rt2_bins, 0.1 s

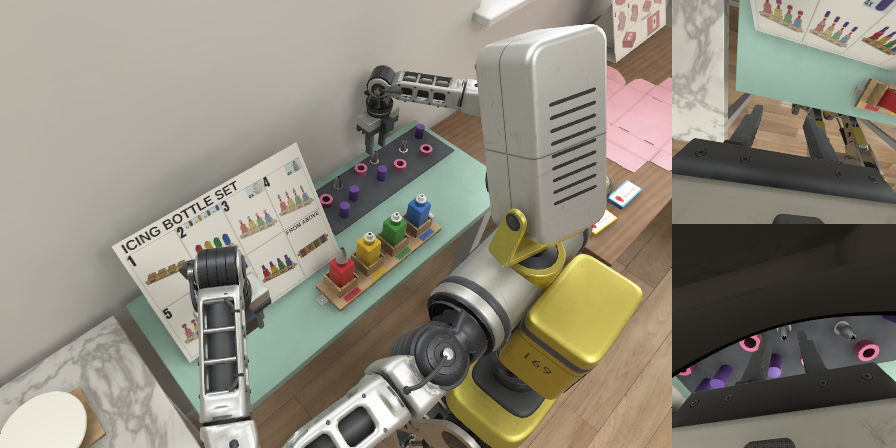R 568 -258 64, 0 0 -100, -6 -100 0, 37. L 320 370 193, 1 0 -100, -5 -100 0, 57. Base. Camera -37 497 947, 43 -43 -79, -70 -71 0

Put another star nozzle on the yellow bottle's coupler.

0 128 128 128 128 128 129 168 128 128 128 128 128 128 122 128 128 128
